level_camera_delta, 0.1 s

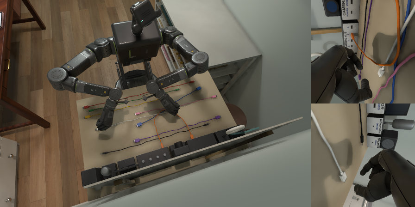R -275 942 296, -74 62 -24, 31 1 -95, 13, tips 15 27 124, 16 66 125, 6 44 74, -10 41 66, -21 39 60. L 186 952 426, 72 67 20, -26 0 96, 12, tips 17 -28 106, 17 -66 108, 6 -44 74, -10 -40 66, -22 -39 60. Base. Camera 997, 5 90 43, 100 -6 0

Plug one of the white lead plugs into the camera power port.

R500501500500500500501t500500500i500500500m500500500l501500499 L503501501500500500501t500500500i500500500m499500500r500500500l500500500 B500500500
